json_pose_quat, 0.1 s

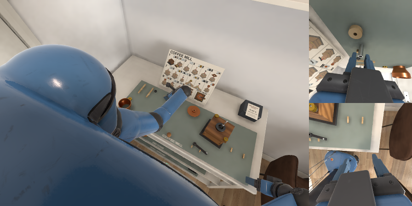R 415 -292 173, 23 11 -97, 43 -90 0, 69. L 583 373 61, 4 57 -82, -100 6 0, 26. Base. Camera 82 47 882, 40 37 -84, 67 -74 0
{"right": {"position": [0.415, -0.292, 0.173], "rotation": [0.031, -0.968, -0.216, -0.128], "gripper": 0.069}, "left": {"position": [0.583, 0.373, 0.061], "rotation": [0.220, -0.654, 0.694, 0.207], "gripper": 0.026}, "base": [0.000, 0.000, 0.000]}

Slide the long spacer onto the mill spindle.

{"right": {"position": [0.415, -0.291, 0.173]}, "left": {"position": [0.583, 0.372, 0.077], "rotation": [0.196, -0.660, 0.701, 0.184], "gripper": 0.030}}
